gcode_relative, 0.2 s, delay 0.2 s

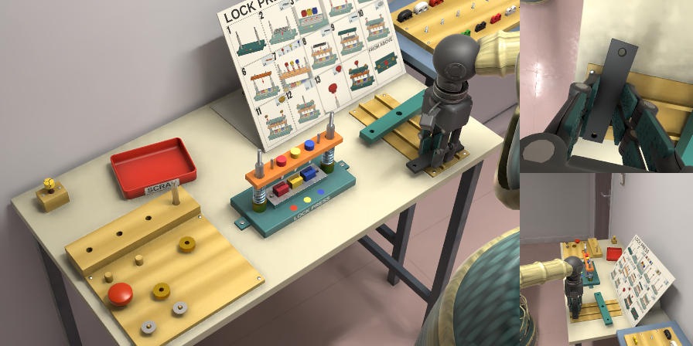R 590 -465 34, 0 0 -100, 100 -8 0, 27. Base. Camera -97 509 1117, 56 -43 -71, -61 -79 0

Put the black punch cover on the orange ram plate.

G91 G1 X1.5 Y12.3 Z14.2 A0.0 B0.0 C0.0 S17.3
